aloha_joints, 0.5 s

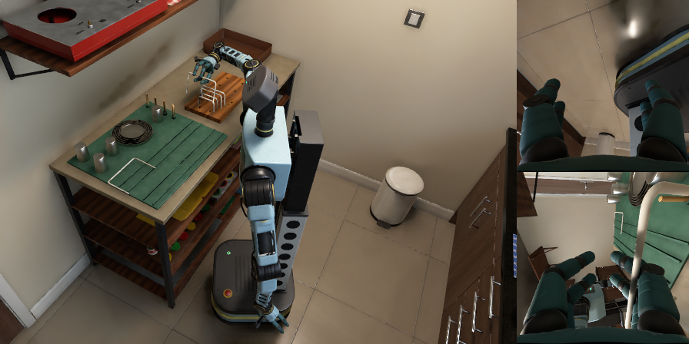R joints 84 97 -98 45 -7 113 -105, 323 -577 1079, 44 87 -21, -11 -18 -98, 20, tips 19 -18 131, 19 18 131, -19 19 131, -19 -18 131. L joints -12 33 -75 43 -122 17 -22, -64 328 419, -31 -5 -95, 70 -68 -19, 112, tips 19 66 131, 19 -66 131, -19 -66 131, -19 66 131. Torso joints 684. Base. Camera 195 1053 2128, -10 -69 -72, -99 4 10
[-0.218, 0.569, -1.314, 0.747, -2.137, 0.293, -0.376, 1.00, 0.019, 0.066, 0.131, 0.019, -0.066, 0.131, -0.019, -0.066, 0.131, -0.019, 0.066, 0.131, 1.459, 1.686, -1.704, 0.778, -0.119, 1.970, -1.830, 0.18, 0.019, -0.018, 0.131, 0.019, 0.018, 0.131, -0.019, 0.019, 0.131, -0.019, -0.018, 0.131, 0.684, 0.000, 0.000, 0.000]

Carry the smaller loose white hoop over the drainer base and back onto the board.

[-0.218, 0.569, -1.314, 0.747, -2.136, 0.293, -0.377, 1.00, 0.019, 0.066, 0.131, 0.019, -0.066, 0.131, -0.019, -0.066, 0.131, -0.019, 0.066, 0.131, 1.460, 1.688, -1.703, 0.780, -0.121, 1.969, -1.829, 0.18, 0.019, -0.019, 0.131, 0.019, 0.018, 0.131, -0.019, 0.018, 0.131, -0.019, -0.019, 0.131, 0.684, 0.000, 0.000, 0.000]
